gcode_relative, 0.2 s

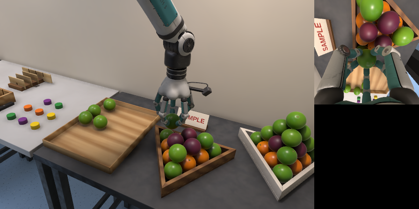R 666 -2 984, 0 0 -100, -91 41 0, 46, tips 0 -30 146, 29 -9 147, 19 25 146, -19 25 146, -29 -9 146. Base. Camera 194 -467 1404, 57 66 -49, 77 -64 4

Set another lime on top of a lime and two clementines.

G91 G1 X1.3 Y-2.3 Z-3.1 A0.0 B0.0 C0.0 S30.9
